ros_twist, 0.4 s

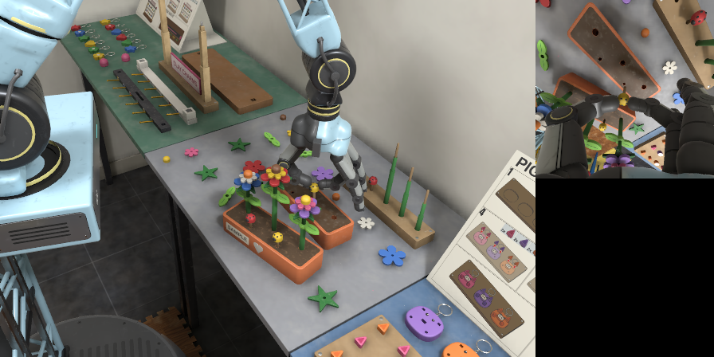R 588 25 120, 0 0 -100, 89 -46 0, 12, tips 0 -21 158, 30 94 177, 0 15 160, -30 94 177. Camera 276 -736 794, 21 75 -63, 97 -25 2

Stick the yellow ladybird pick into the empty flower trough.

twist: {linear: {x: 0.001, y: 0.001, z: -0.021}, angular: {x: 0.01, y: 0.13, z: 0.00}}
gripper: {position: 0.000}
thumb: {thumb_x: 0.000, thumb_y: 0.000, thumb_z: 0.000}
index: {index_x: 0.000, index_y: 0.000, index_z: 0.000}
middle: {middle_x: 0.000, middle_y: 0.000, middle_z: 0.000}
ring: {ring_x: 0.000, ring_y: 0.000, ring_z: 0.000}
